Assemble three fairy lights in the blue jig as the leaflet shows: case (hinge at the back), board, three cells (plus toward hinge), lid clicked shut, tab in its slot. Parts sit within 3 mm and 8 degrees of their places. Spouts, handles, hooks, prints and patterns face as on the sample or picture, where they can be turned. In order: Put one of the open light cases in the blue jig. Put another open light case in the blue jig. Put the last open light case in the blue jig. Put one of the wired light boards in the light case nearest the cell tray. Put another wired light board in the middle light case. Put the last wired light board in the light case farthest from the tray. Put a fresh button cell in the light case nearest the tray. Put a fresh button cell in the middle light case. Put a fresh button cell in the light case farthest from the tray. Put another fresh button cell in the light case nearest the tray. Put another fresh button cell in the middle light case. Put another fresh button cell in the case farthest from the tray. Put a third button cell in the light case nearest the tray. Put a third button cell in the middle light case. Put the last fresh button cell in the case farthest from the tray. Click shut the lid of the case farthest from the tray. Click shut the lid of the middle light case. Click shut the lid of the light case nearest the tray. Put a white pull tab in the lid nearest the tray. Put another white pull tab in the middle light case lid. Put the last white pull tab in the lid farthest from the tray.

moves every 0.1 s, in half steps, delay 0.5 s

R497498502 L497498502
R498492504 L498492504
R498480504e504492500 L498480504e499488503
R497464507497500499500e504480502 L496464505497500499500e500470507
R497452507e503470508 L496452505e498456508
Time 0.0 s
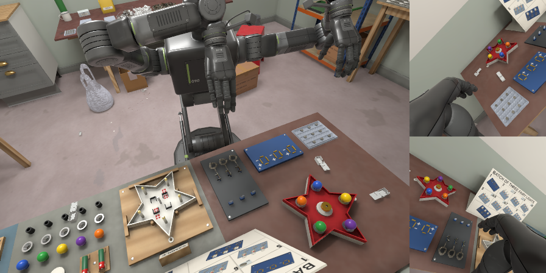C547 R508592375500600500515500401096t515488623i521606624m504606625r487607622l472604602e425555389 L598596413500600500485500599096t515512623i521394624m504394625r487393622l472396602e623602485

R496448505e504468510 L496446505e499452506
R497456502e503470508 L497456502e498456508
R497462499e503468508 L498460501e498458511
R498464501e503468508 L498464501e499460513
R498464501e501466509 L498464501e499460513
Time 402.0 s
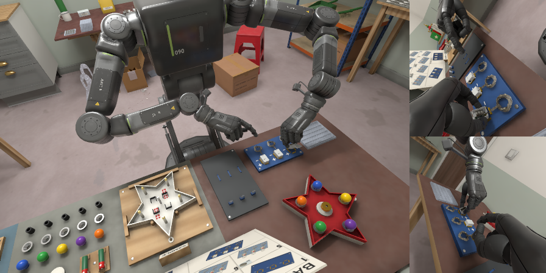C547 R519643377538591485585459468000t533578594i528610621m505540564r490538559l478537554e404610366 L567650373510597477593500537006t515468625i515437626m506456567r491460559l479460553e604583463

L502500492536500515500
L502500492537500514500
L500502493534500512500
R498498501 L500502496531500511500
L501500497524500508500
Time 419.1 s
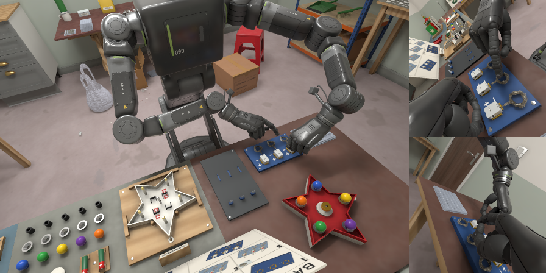C547 R541650383538591484584459465000t533578594i529610621m505540564r490538559l478537554e427619371 L570649366500600500593500537000t516458606i519449607m506455563r490457556l478458551e600584446

Lt501501499i501499500m500500501r500499499l501500500
R498496501 Li500498500m500501502r500500501l500501501
R498492501 L498490501t501503500i500496501m500501505r500501503l501502503
R498486501 L496484500t500506501i499493501m500502508r500503507l502503506
R496476500 L492476495500494500500t500507501i498491501m500501509r500503510l501503508e504486502
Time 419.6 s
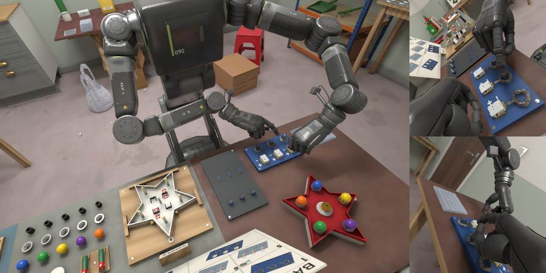C547 R541650384538591484584459465000t533578594i529610621m505540564r490538559l478537554e427619371 L570649365500600500593500537000t516459605i520450607m506454560r490456554l477457549e599584445

R493468500 L487476491498486501500r500502506l500502505e506484506
R482462495500502500500 L479482485496476500500m500500506l500501502
R471460488501504502500 L471492480494468499500t501500500i500499500m500500505r500500502l500500502
R451462479503506505500 L466498476493464500500m500500503
R431466470503508508500e449468475 L465500475492464498500i500501500
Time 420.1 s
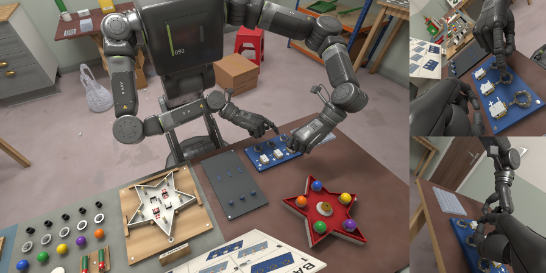C547 R541648384538591484584459465000t533578594i529610621m505540564r490538559l478537554e427618371 L570647364500600500593500538000t517464605i520444608m506456566r490458558l479460553e600584445

R413470463504510510500e431462477 L465502475492462498500r500500502l501500502
R402474458505512508500e417460481 L465500475492460498500
R400476457506512510500e410458488 L463500476493462497500
R397478456506512510500e407454495 L463500476493462497500
R396476455505512511500e404448501 L465502475493462497500t500499501
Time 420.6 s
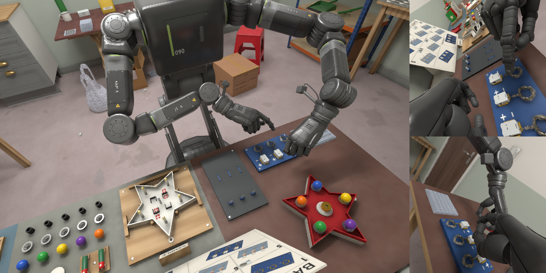C547 R534640381536592484584461462000t533578594i529610621m505540564r490538559l478537554e423614367 L564644360500600496582502558005t517467606i518438608m507456574r490460564l478461558e601581447

R397476456506512510500e404446509 L465502475493462497500
R398474455506512510500e404440516 L464500473492460495500t500499500
R400478457506512510500e407440525 L465502475492460495500
R398476455506512510500e408438534 L467502474494460494500
R398476455506512510500e411436542 L467500474494460494500
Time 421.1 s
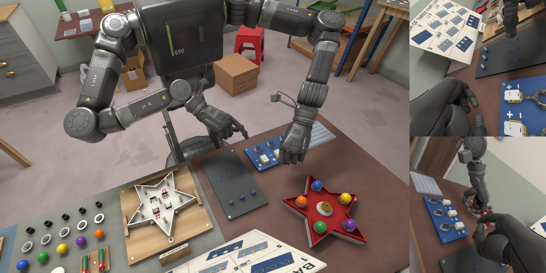C547 R506633369525596485582471451000t533578594i529610621m505540564r490538559l478537554e401603363 L555645352506599491554505584004t518467606i518439608m507456574r490460566l479461560e600579444

R398476455508512509500 L466500472494460494500
R398476455508512509500 L467500474494462494500
R398476455508512509500 L467502474496462493500
R398474455508512509500 L467502474497460492500
R401476456508512509500 L467502474497462492500
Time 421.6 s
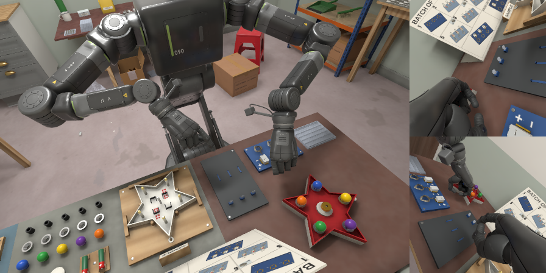C547 R479627356515598489578481441000t533578594i529610621m505540564r490538559l478537554e375588369 L546646344514598489522508597003t518466606i518439608m507456574r490460566l479461560e595585436

R404476457507510507500 L467502474497462492500
R417480462507510507500 L470502474497462492500
R432482472504508507500 L471504476497466492500e429506450
R452486480503506505500 L477510482498474494500
R471490488502504503500 L485512488500482496500
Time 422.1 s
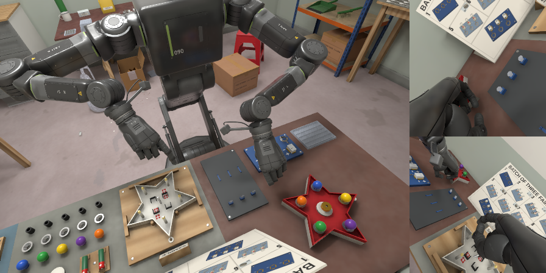C547 R451621344506600495572492431000t533578594i529610621m505540564r490538559l478537554e356573384 L537647337523597492487511598003t518466606i518439608m507456574r490460566l479461560e582593422

L494512494499490498500
R498496501 L497508499
L501504502
L501500502500500500500
hold
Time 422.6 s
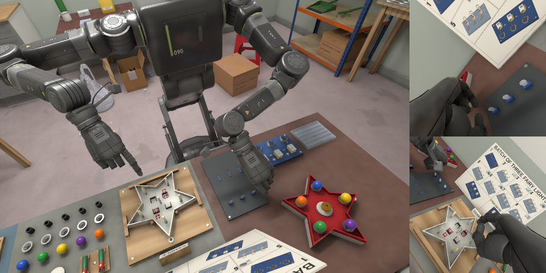C547 R433617336501600499567499426000t533578594i529610621m505540564r490538559l478537554e349566395 L530649331530595498461515591003t518466606i518439608m507456574r490460566l479461560e564596409

L499498503
hold
hold
hold
hold
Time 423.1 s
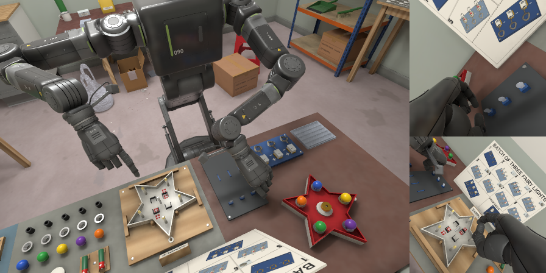C547 R431616335500600500567500426000t533578594i529610621m505540564r490538559l478537554e348566395 L529651330531595499456515589003t518466606i518439608m507456574r490460566l479461560e561598408

R504498502 L504498502
hold
R504498502
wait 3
L500500500
L497504499
L494508499
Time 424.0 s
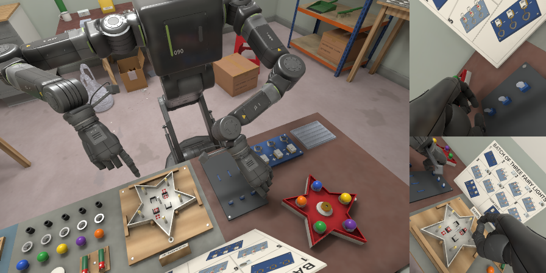C547 R431617335500600500567500426000t533578594i529610621m505540564r490538559l478537554e348566395 L530651330531595499456515589003t518466606i518439608m507456574r490460566l479461560e561598408

L493510497
L496510498
L498510501
L499506503
L501502502
L501500502
hold
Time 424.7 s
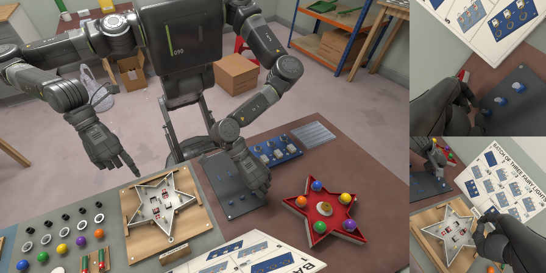C547 R431617335500600500567500426000t533578594i529610621m505540564r490538559l478537554e349566395 L528653329531595499457515589003t518466606i518439608m507456574r490460566l479461560e559599408

hold
hold
Lt500496500i501504500
hold
Li500505500
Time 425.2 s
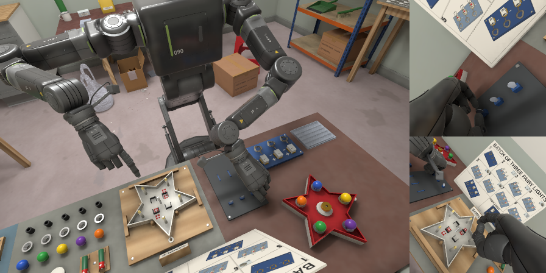C547 R431617335500600500567500426000t533578594i529610621m505540564r490538559l478537554e349566395 L528655329531595499456515589003t518466606i518439608m507456574r490460566l479461560e558600408

Li500505500
Lt500499500i500505500
Lt500499500
Lt500497500
Lt500496500i501502499
Lt500499500i500501499
Lt500500499i500503498r500500499l500500499
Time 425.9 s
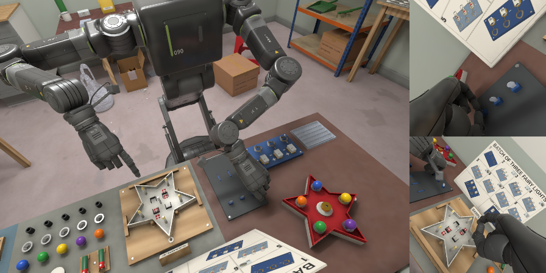C547 R431617335500600500567500426000t533578594i529610621m505540564r490538559l478537554e349566395 L528655329531595499456515589000t518462606i519444608m507456574r490460566l479461560e558600408

Lt501498497i501505497m500500497r500500497l500500497
Lt500497497
Lt500496498m500500497r500500497
L501496502m500500497r500500497l501499497
L501494502m500500497
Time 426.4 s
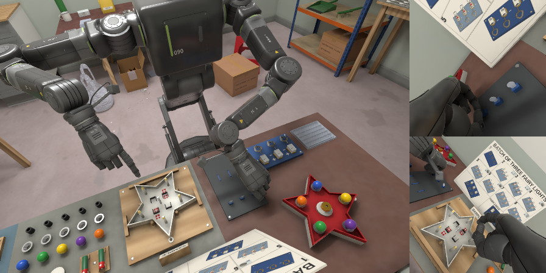C547 R431617335500600500567500426000t533578594i529610621m505540564r490538559l478537554e349566395 L528655329531595499456515589000t518460607i519447608m507456574r490460566l479461560e558600408

L501490502m500500497r500500497
L502486503m500500497r500500497l500500498
L506482506
L515480516t501496498m500500497r500499497l500500498
L528478530
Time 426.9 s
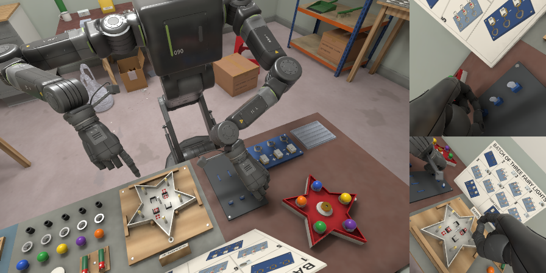C547 R431617335500600500567500426000t533578594i529610621m505540564r490538559l478537554e349566395 L528655329531595499456515589000t518460605i520449607m507456571r490460563l479461557e558600408

L543480546m500500497l500499498e556490529
L561486563m500499498r499499499e572490542
L573492575e580492559
L579494580e580494570
L581494584r500499499l500499500e578490579
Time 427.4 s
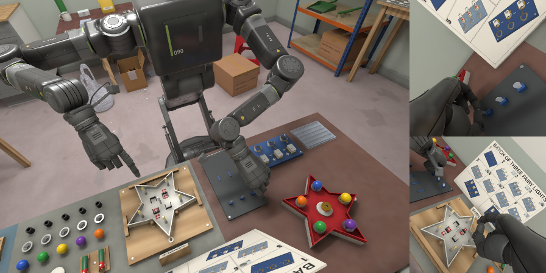C547 R431617335500600500567500426000t533578594i529610621m505540564r490538559l478537554e349566395 L529651330531595499456515589000t518460606i520449607m507456566r491459559l479460553e561598408

L581496584e574486583
L579496580e566482586
L573500575e555482584
L561502563e544484574
L547504548e532486558
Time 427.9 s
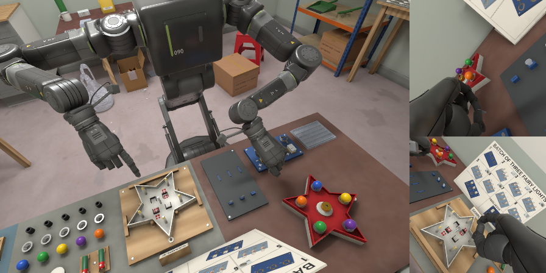C547 R432616335500600500567500426000t533578594i529610621m505540564r490538559l478537554e349566395 L545648347531595499457516589000t518460606i520449607m507455563r490458557l479459551e580596422

L532504532
L517504515
L506504506
hold
hold
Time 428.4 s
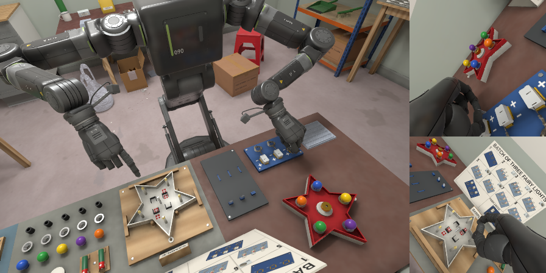C547 R431617336500600500567500426000t533578594i529610621m505540564r490538559l478537554e348566395 L565648367531595499457515589000t518460606i520449607m507455563r490457556l478458551e596592444

hold
hold
hold
hold
hold
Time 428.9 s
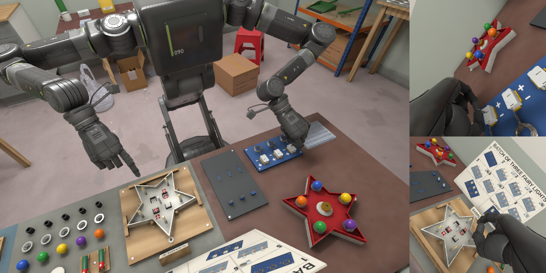C547 R431616335500600500567500426000t533578594i529610621m505540564r490538559l478537554e348566395 L569649371531595499456515589000t518460606i520449607m507455563r490457556l478458551e599591450

L500500500
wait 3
L502500499
L499500498500498500500
L499502498
L500502500502498499500
L502502499
hold
L503500501
L503500501
L503502501
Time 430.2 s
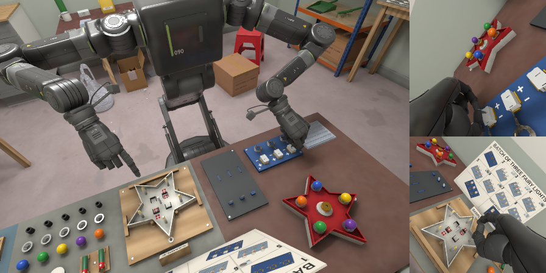C547 R431616336500600500567500426000t533578594i529610621m505540564r490538559l478537554e348566395 L569650371531595499456515588000t518460606i520449607m507455563r490457556l478458551e598591449

hold
L502500499
L502500499
L501500502
L499500503
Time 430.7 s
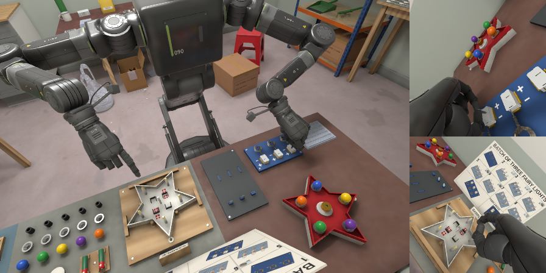C547 R431616335500600500567500426000t533578594i529610621m505540564r490538559l478537554e348566395 L569650371532595500455515588000t518460606i520449607m507455563r490457556l478458551e598592448

L499500503
L499500503t502496498
L501500502
hold
hold
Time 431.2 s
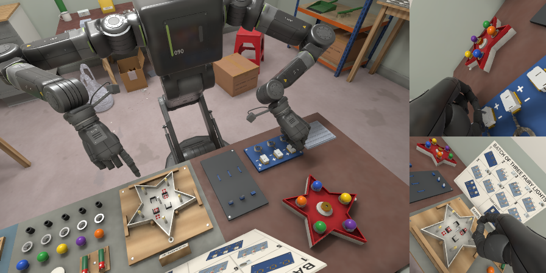C547 R431616335500600500567500426000t533578594i529610621m505540564r490538559l478537554e348566395 L570651370532595500455515588000t518460606i520449607m507455563r490457556l478458551e598592448

L500500500
Lt501493496i500506497
L501502502t502490494i501509495
L501504502
L501506502
